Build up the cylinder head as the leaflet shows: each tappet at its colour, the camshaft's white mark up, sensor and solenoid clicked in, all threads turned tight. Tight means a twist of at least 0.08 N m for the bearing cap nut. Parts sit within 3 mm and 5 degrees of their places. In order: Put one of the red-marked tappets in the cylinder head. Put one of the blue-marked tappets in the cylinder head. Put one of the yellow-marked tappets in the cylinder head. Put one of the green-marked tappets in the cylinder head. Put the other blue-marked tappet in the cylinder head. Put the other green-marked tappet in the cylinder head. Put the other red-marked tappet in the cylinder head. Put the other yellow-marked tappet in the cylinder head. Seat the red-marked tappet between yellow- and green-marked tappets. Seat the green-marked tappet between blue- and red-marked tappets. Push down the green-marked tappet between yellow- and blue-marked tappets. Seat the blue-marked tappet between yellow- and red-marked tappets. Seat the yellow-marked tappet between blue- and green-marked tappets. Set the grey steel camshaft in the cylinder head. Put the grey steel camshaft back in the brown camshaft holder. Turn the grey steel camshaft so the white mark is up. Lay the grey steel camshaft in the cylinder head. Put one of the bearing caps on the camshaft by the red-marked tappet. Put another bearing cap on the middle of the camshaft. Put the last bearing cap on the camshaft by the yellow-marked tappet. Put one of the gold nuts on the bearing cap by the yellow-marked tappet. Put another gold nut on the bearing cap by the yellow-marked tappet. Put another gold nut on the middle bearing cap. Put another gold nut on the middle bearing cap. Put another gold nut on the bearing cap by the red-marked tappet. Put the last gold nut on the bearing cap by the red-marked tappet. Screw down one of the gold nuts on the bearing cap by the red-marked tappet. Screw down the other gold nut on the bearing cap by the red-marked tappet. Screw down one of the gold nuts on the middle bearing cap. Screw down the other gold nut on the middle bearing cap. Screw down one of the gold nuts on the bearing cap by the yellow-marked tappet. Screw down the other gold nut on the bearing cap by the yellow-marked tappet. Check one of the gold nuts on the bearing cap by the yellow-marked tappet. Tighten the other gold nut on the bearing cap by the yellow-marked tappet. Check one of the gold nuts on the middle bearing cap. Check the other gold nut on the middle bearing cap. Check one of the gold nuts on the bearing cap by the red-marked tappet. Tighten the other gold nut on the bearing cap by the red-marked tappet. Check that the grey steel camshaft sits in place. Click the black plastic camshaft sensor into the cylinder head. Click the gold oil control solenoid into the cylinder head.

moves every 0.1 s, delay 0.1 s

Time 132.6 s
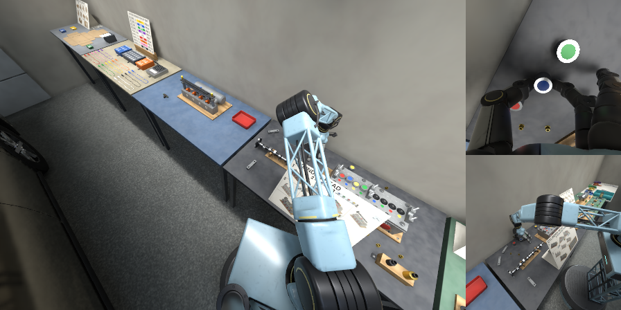C555 R631726423500600500486500401029t500472675i530604672m500524678r470604671e553596363

R502471497i500496502r500492504e495483496
R503462495e492478494
R505454489500501500500i500498500r500496502
R509448483500502500500
R513448475500503500500i500497501
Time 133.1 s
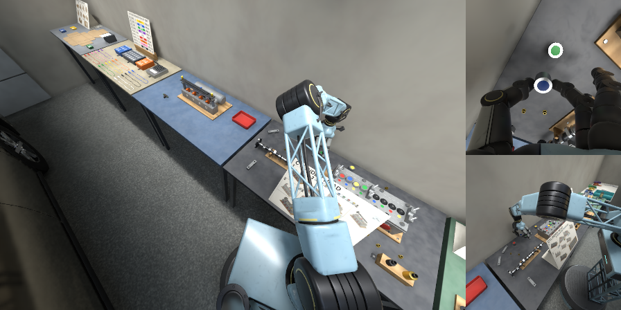C555 R633707420500600501485501401029t500472675i530598675m500524678r470595676e550586360

R517451469499504500500e499466486
R520457462499506500500e501469486
R523463457499507500500e504471486
R526469453499508501500e508474487
R528475450499510501500
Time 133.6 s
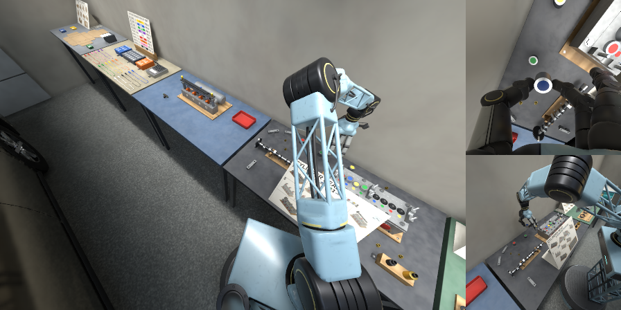C555 R643683401500600501475501403029t500472675i530595676m500524678r470595676e550566352

R529481449499511500500
R528484448499511500500
R529488447499511500500
R530491446499512500500e517491494
R530494446499512500500e518495496
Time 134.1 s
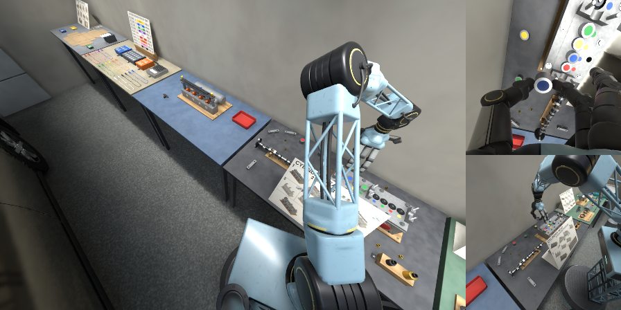C555 R659674373500600501456501410029t500472675i530595676m500524678r470595676e557554345

R529497447499511500500
R529502446499510500500
R529508446499510500500
R527516450499509500500e531506499
R524524455500507500500e532512502
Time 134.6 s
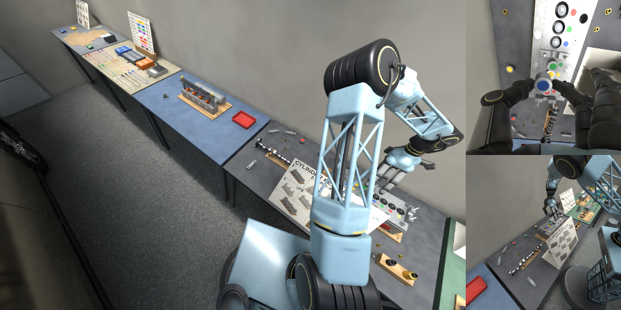C555 R674676344500600500439500421029t500472675i530595676m500524678r470595676e570552342

R519531465500504500500
R514533475499503499500
R508532485499502499500
R503528493
R501521497
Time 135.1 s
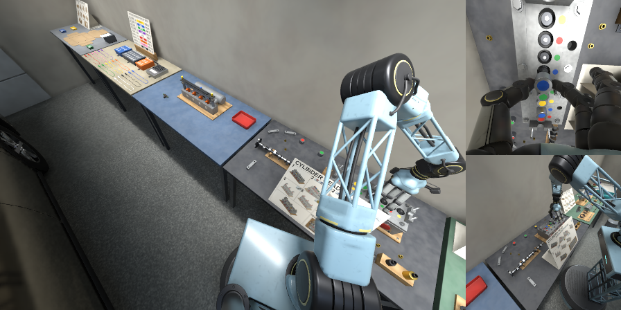C555 R682692329500600500433500425029t500472675i530595676m500524678r470595676e586559344

R501514498
R500507499
hold
hold
hold
hold
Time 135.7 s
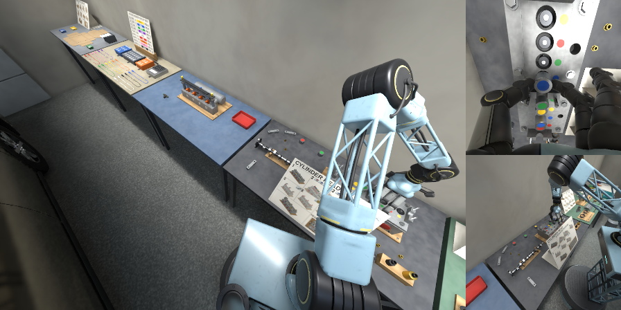C555 R683698328500600500433500425029t500472675i530595676m500524678r470595676e589563345

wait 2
R498502503496500496500
R496504504493500492500
R495505504495500494500
R499504501498500497500
R502505499e498507504
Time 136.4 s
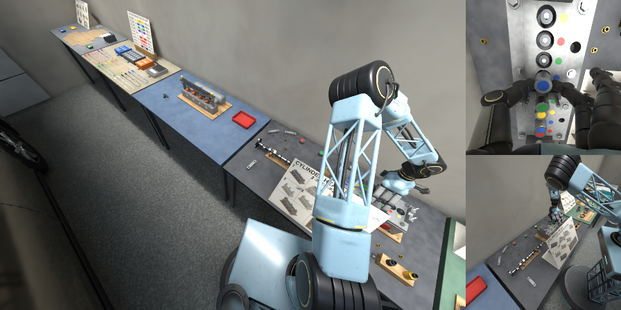C555 R682699329507600494434500425029t500472675i530595676m500524678r470595676e582566348

R500505500
R499504501
R500503500
R500502500501500502500
R499501501503500503500
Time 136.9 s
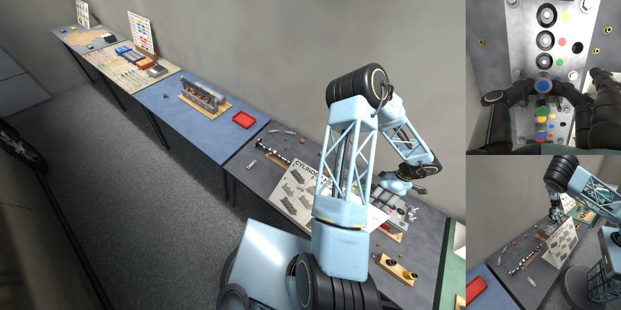C555 R682702329508599493434500425029t500472675i530595676m500524678r470595676e581568350

R501501500505500505500
R502502498505500506500
R502503498504500504500
R501502499
hold
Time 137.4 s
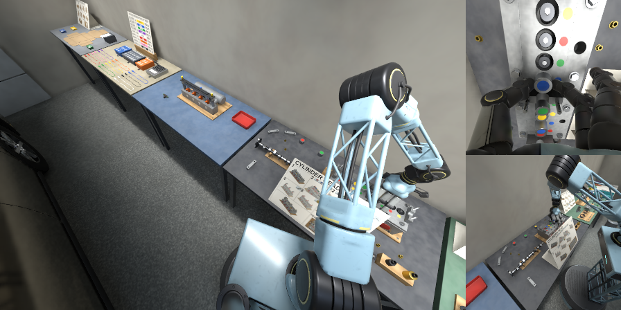C555 R682703329500600500433500425029t500472675i530595676m500524678r470595676e589565346

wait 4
R500503500
R500504500t500507498i500499500m500489497
Rt500502499i500499500m500496499
Rt500499500i500501500m500500501
Ri500501500m500501500
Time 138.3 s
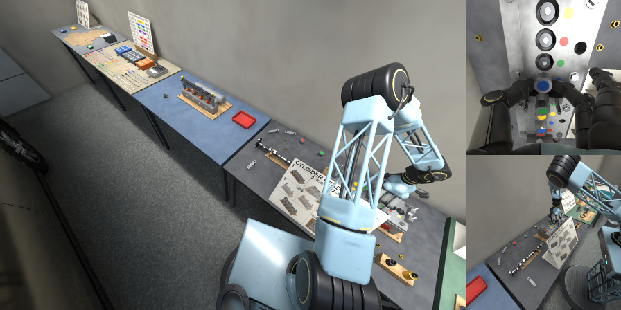C555 R682703329500600500433500425030t500472675i530594676m500524677r470595676e590565346

Rt500499500
Rt500499500m500502500
Rt500496500m500504500
Rt500491501i500509495m500510501r500510495
Rt500489501i500517491m500511501r500517491
Rt500489501i500520488m500511502r500517490
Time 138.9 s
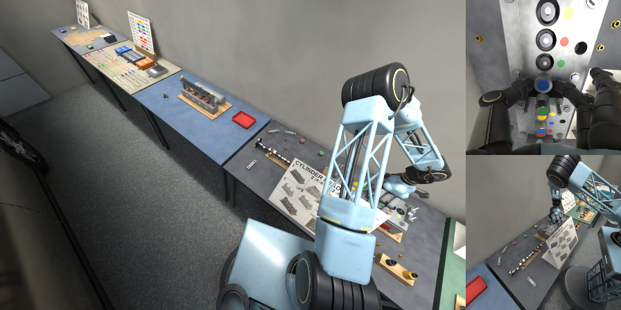C555 R682703329500600501434501425034t500469675i530597675m500527676r470597675e590565346

Rt500491501i500516489m500510502r500516489
Rt500493501i500512491m500509502r500514489
Rt500498501i500509492m500504502r500511491
Rt500504500i500503497m500496500r500505496
Rt500508499i500495504m500490499r500496503
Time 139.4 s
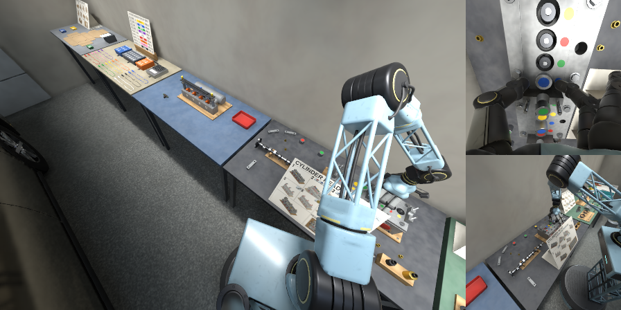C555 R683703329500600500433501425050t500460676i530622659m500533677r470621659e590565346

R499503500t500511498i500492506m500486497r500492506
R499495500t500511498i500492506r500492506
R499485499t500508499i500494504m500493499r500494504
R499471501t500502500i500500501m500499500r500500501e489487496
R497462505t500495501i500507495m500510502r500506496e483483495
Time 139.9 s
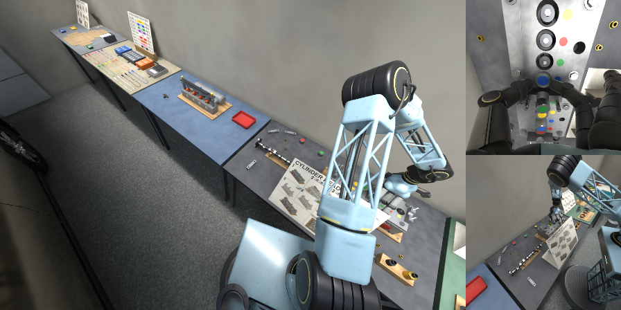C555 R682700329500600501434501425027t500470674i530614665m500520675r470614664e589563345

R491460519499498500500t500492502i500510492m500515503r500510493e475482496
R484464535499496501500t500492502i500506495e469486499
R478476548500494501500t500495501r500505496e467494503
R476488556500493500500i500505496e469501506
R475497558500492500500e472505508
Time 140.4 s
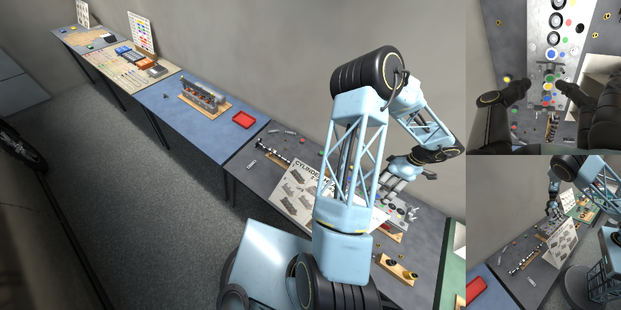C555 R676681343500600500438500422048t500463676i530622659m500534678r470624657e575555344

R474501559500491500500m500501500
R474504558500490500500
R474504558500489500500
R474505558501490500500
R474508558501490500500e485516510
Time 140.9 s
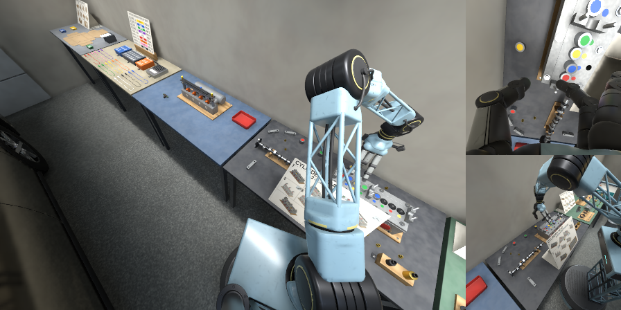C555 R662681374500600499452499412050t500463676i530623658m500535678r470625657e562560348

R475512557501491500500e488521512
R475517555501492500500e491523512
R478526550501494500500e495527513
R481534543501495500500e499531514
R488542529e502530513
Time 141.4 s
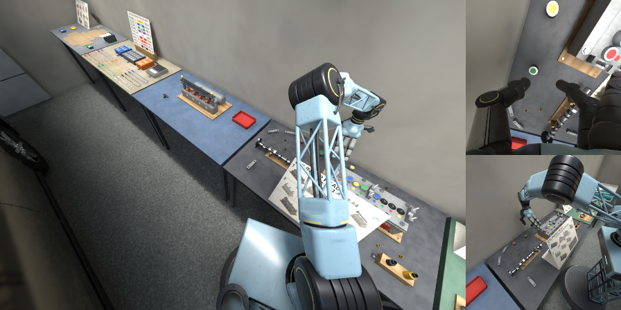C555 R649690404500600499466499406050t500462676i530623658m500535678r470625657e556572355

R494544514501499500500e505526510
R499539504e506522508
R501533500e505519506
R500524500
R500516499
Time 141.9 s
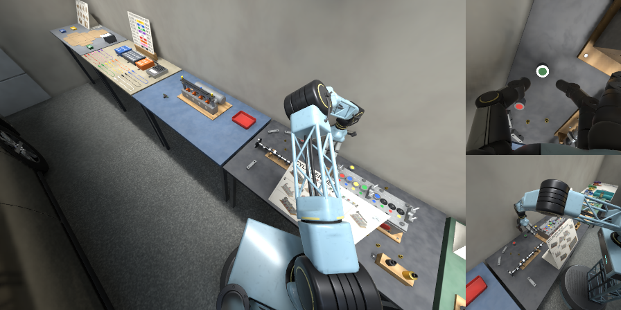C555 R645711413500600499469499405050t500462676i530623658m500535678r470625657e557587360

R500507499501500500500
hold
hold
hold
hold
hold
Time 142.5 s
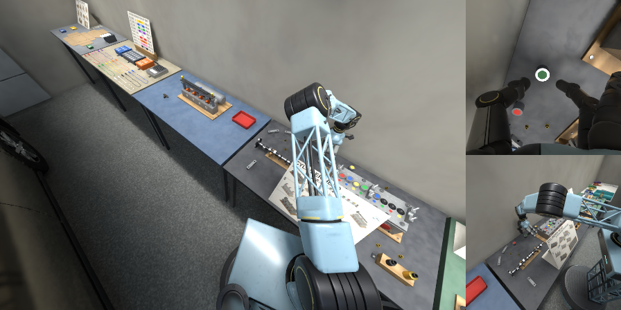C555 R645715412500600500469500405050t500462676i530623658m500535678r470625657e558588361

hold
R501509501
R501519501
R501524501
R501521500
R501515500
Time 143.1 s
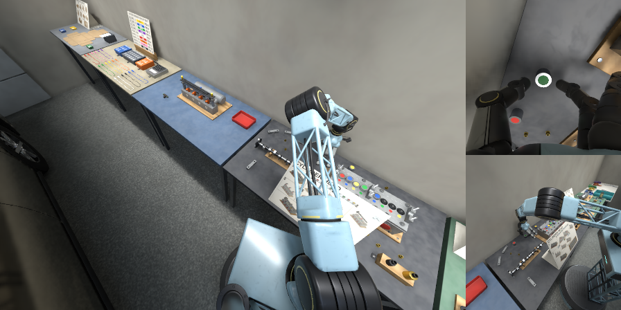C555 R645723413500600500469500405050t500462676i530623658m500535678r470625657e560592362

R501510500
hold
hold
Rt500502500m500498500
Rt500505500m500495500
Rt500509500m500492500
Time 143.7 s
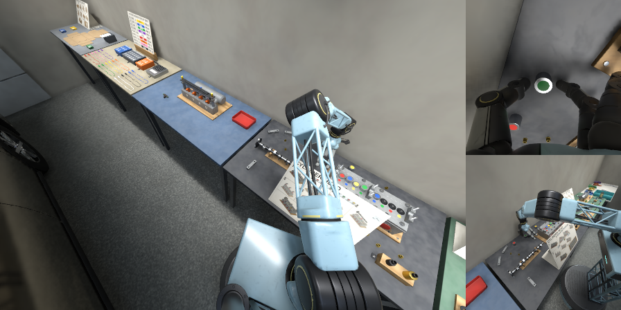C555 R646726413500600500469500405049t500463676i530623658m500535678r470625657e561595363

Rt500511500m500490500
Rt500508500m500493500
Rt500503499i500500499m500495499r500499501
Rt500506498i500497502m500490497r500496504
Rt500509497i500494505m500485495r500492507
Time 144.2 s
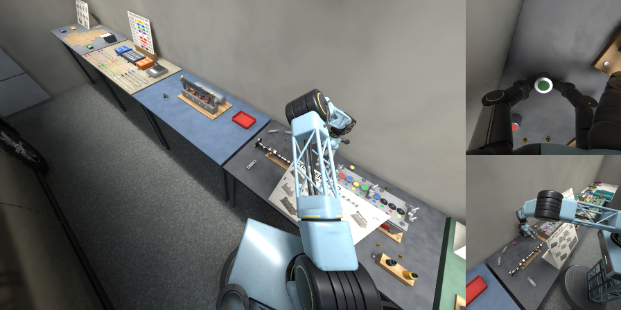C555 R645726413500600500469500405031t500472676i530623659m500526678r470625657e561595363

Ri500493505r500491507
Rt500510497i500495504m500486495r500492507
Ri500496503r500492506
Rr500492505
Ri500499501r500492505
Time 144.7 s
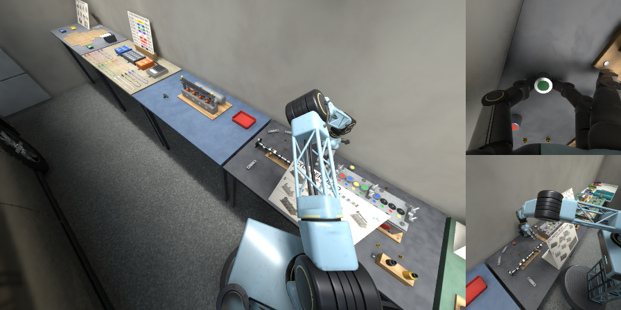C555 R645726413500600500469500405029t500473676i530610669m500525678r470613666e561595363

R500499500
R500492500r500493504e497498500
R500483499e495493499
R500473498
R502464496i500499500r500496502
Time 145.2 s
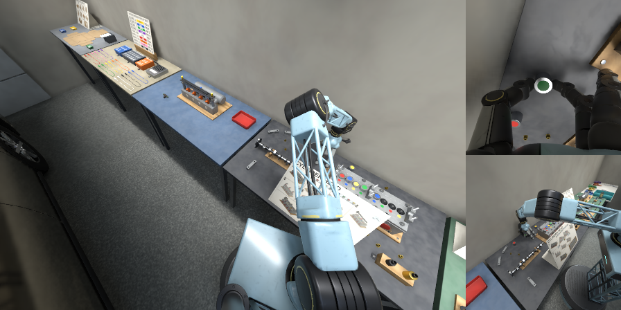C555 R645723413500600500469500405029t500473676i530608670m500525678r470602673e560594362

R504454493
R505447490i500498501r500497501
R507444485499501500500i500494503r500498501e494467488
R510446479499502501500r500498501e495468487
R514450471499503501500i500495503m500486496r500497501e500468486
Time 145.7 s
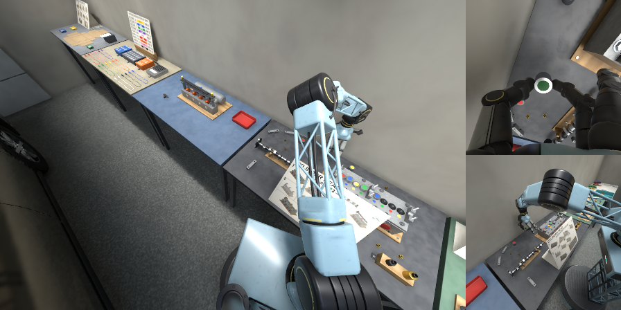C555 R648698409500600500468500405029t500473676i530605672m500525678r470597675e557577357

R519455464500504500500i500495502r500498500e502468485
R521463458500505500500
R523471453499506500500
R525481449499507500500i500497501
R526488447499508501500
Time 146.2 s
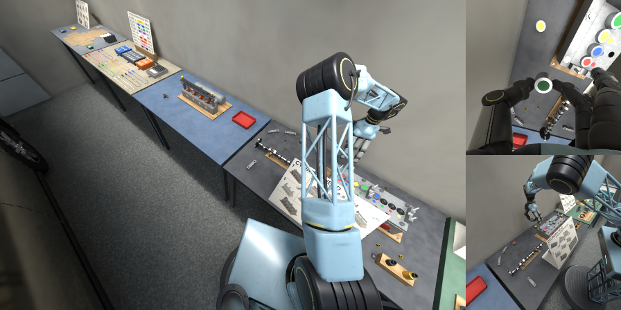C555 R657676388500600501461501408029t500473676i530597675m500525678r470595676e558560349

R526495446499509501500
R527499446499509500500e518495495
R527503446499509500500
R526506447499508500500
R527509447499508500500
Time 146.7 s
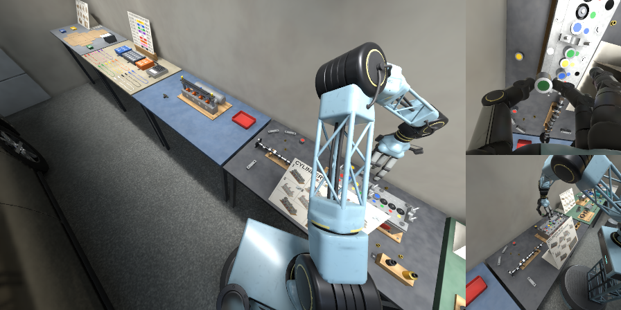C555 R672673359500600500446500416029t500473676i530595676m500525678r470595676e568554344

R526512447499508500500
R524517450500507499500e529506497
R522522454500505499500e530510499
R518526462499504500500
R515529471499503500500
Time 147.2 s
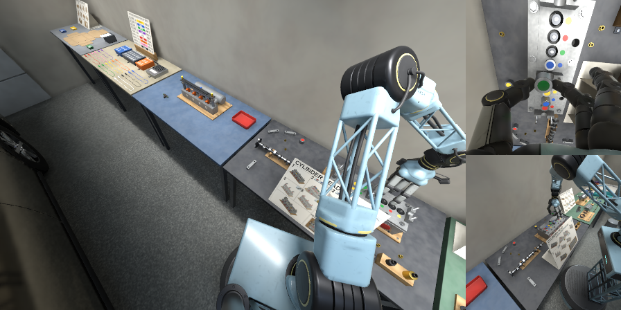C555 R685682332500600501436500423029t500473676i530595676m500525678r470595676e585556342

R509529481
R505525489500501499500
R501519495
R500513498
R500507499
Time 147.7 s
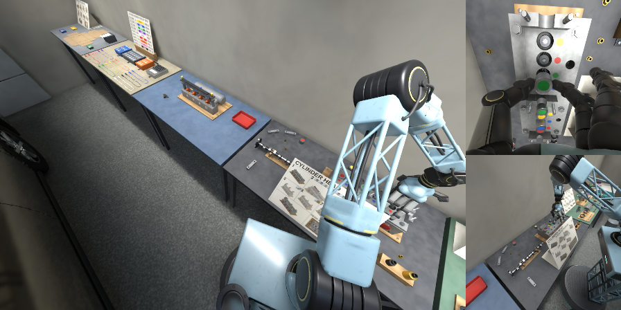C555 R690696322500600500433500425029t500473676i530595676m500525678r470595676e595562342

R500502500
hold
hold
hold
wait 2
R498501502496500496500
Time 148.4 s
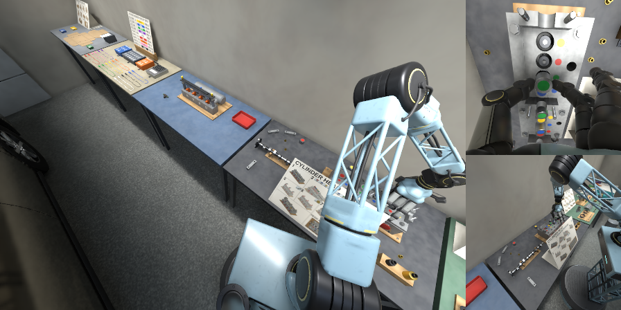C555 R690698322500600500433500425029t500473676i530595676m500525678r470595676e596563343

R497503503493500492500e473513517
R497504504495500494500
R499505502498500497500
R501505498
R500505499
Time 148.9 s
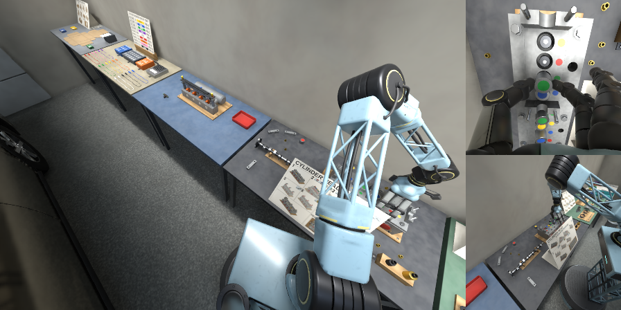C555 R689700323508599493433500425029t500473676i530595676m500525678r470595676e588567348

R499504501
R500503500
R500502501501500502500
R499502501503500503500
R501502499504500505500
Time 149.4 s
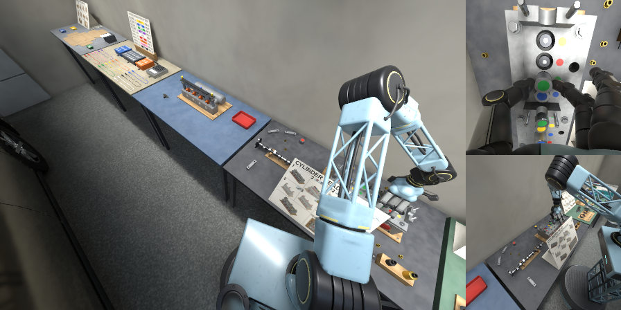C555 R689702323506600494433500425029t500473676i530595676m500525678r470595676e590568347

R502502498505500506500
R502502498504500504500
R501502498
hold
R500502500
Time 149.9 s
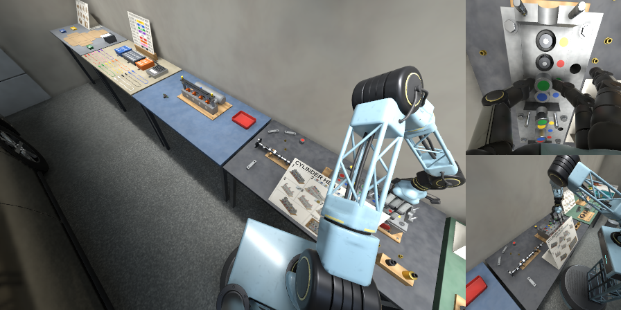C555 R690703323500600500433500425029t500473676i530595676m500525678r470595676e597566344

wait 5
R500503500
R500504500t500507498m500489496
Rt500502499m500496499
Rt500499500m500500501
Rm500501500
Rt500499500
Rt500499500m500502500
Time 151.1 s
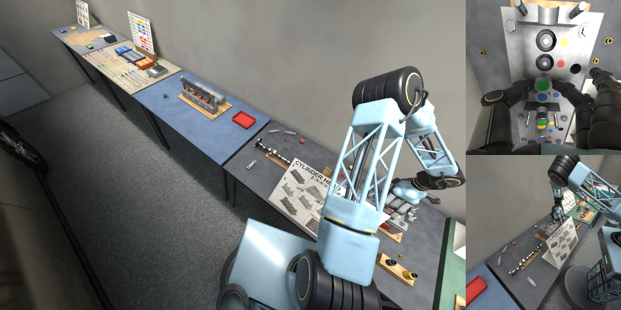C555 R690703323500600500433500425030t500472675i530595676m500525677r470595676e598566344

Rt500496501i500502499m500504501r500502499
Rt500491501i500511494m500508501r500511495
Rt500489501i500520489m500510501r500516491
Rt500488501i500520488m500511501r500516490
Rt500490501i500516489m500510502r500515490
